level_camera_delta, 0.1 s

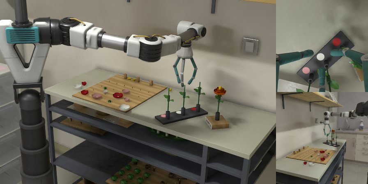R 251 765 1958, 1 100 0, 68 -1 -73, 45, tips 0 -29 200, 25 14 199, -25 15 200. Base. Camera 927, 0 39 92, 100 -1 0

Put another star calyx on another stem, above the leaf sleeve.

R436520527500500501500t500500500i500500500m500500500 B500500500
